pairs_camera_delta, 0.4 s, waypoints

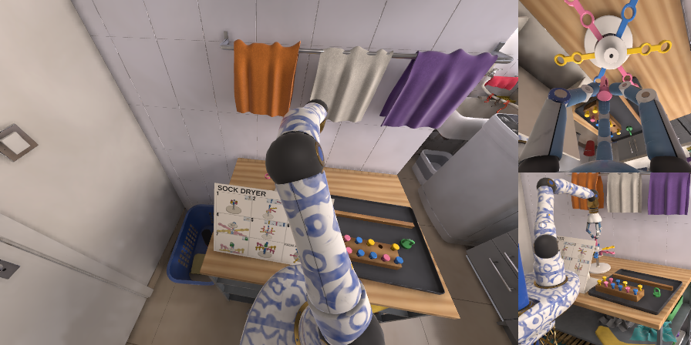R 175 -14 760, 2 68 74, 97 -19 16, 18, tips 0 -17 146, 14 8 146, -16 8 146. Base. Camera 797, 0 -67 -74

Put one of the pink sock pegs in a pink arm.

position x=-88 y=-22 z=+46 rotation rx=+0.0 ry=-0.3 rz=-0.4 grip=-14 thumb thumb_x=+0 thumb_y=+10 thumb_z=-5 index index_x=-12 index_y=-7 index_z=-7 middle middle_x=+13 middle_y=-7 middle_z=-7
